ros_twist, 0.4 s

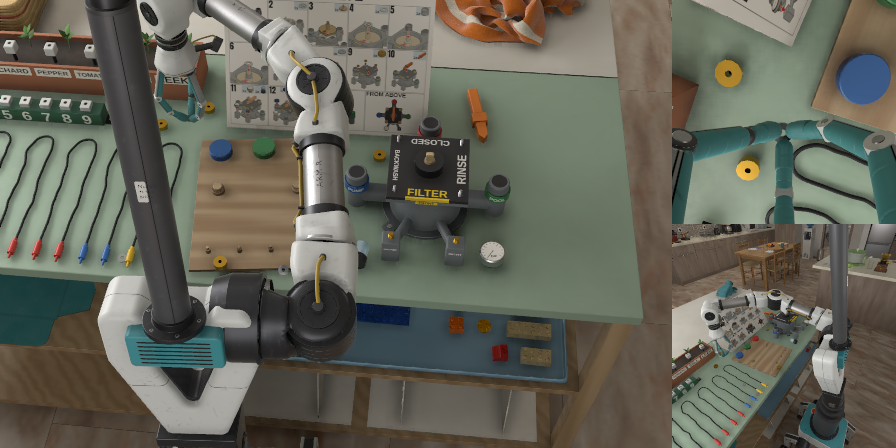R 676 105 61, -1 0 -100, -99 16 1, 5, tips 0 -9 200, 7 4 200, -8 5 200. Base. Camera -533 -277 1411, 57 4 -82, 4 -100 -2

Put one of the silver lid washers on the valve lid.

twist: {linear: {x: -0.078, y: -0.174, z: 0.079}, angular: {x: 0.00, y: 0.00, z: 0.00}}
gripper: {position: 0.000}
thumb: {thumb_x: 0.000, thumb_y: 0.000, thumb_z: 0.000}
index: {index_x: 0.000, index_y: 0.000, index_z: 0.000}
middle: {middle_x: 0.000, middle_y: 0.000, middle_z: 0.000}
cmd_vel: {linear: {x: 0.000, y: 0.000}, angular: {z: 0.000}}
